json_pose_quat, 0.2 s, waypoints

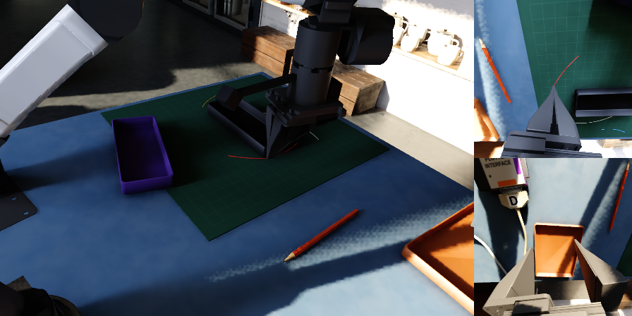R 398 -293 867, -6 4 -100, -2 100 4, 75. L 384 20 815, 1 -1 -100, 43 90 -1, 0. Camera -13 -233 1139, 63 51 -59, 67 -74 8
{"right": {"position": [0.398, -0.293, 0.867], "rotation": [0.029, 0.013, -0.999, -0.020], "gripper": 0.075}, "left": {"position": [0.384, 0.020, 0.815], "rotation": [0.004, 0.220, 0.976, -0.005], "gripper": 0.000}}

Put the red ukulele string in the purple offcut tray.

{"left": {"position": [0.376, 0.031, 0.812], "rotation": [0.009, 0.220, 0.975, -0.006]}}
